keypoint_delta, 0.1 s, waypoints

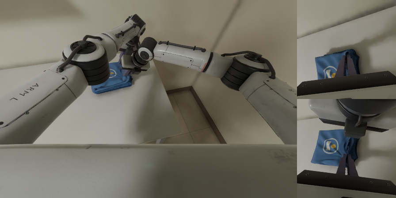R -131 420 431, -50 80 33, 85 40 34, 7. L -172 416 543, -48 85 21, 86 40 33, 7. Base. Head 0 58. Camera 1269, 0 85 53, 100 0 0

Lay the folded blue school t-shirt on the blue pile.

R498500499503502502496499499 L498499500495498499503502502 B500500500 E498499
